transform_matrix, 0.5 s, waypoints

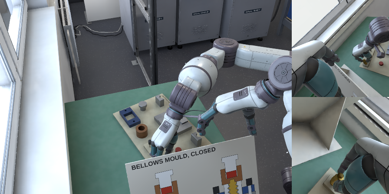R 800 181 66, 4 5 -100, 61 79 7, 8, tips 22 37 153, 24 77 155, 9 54 93. L 602 273 344, 0 0 -100, -100 0 0, 119, tips 21 14 152, 30 -130 154, 6 -130 154. Camera 728 901 998, 13 -75 -65, -99 -14 -4
right matrix: -0.795 0.605 0.043 0.800 0.607 0.793 0.054 0.181 -0.001 0.069 -0.998 0.066; gripper: 0.008; thumb: 0.022 0.037 0.153; index: 0.024 0.077 0.155; middle: 0.009 0.054 0.093
left matrix: 0.000 -1.000 -0.001 0.602 -1.000 0.000 0.000 0.273 0.000 0.001 -1.000 0.344; gripper: 0.119; thumb: 0.021 0.014 0.152; index: 0.030 -0.130 0.154; middle: 0.006 -0.130 0.154

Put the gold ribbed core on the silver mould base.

right matrix: -0.795 0.605 0.043 0.800 0.607 0.793 0.054 0.181 -0.001 0.069 -0.998 0.067; gripper: 0.000; thumb: 0.023 0.054 0.148; index: 0.026 0.062 0.150; middle: 0.009 0.054 0.087
left matrix: 0.000 -1.000 -0.001 0.602 -1.000 0.000 0.000 0.273 0.000 0.001 -1.000 0.343
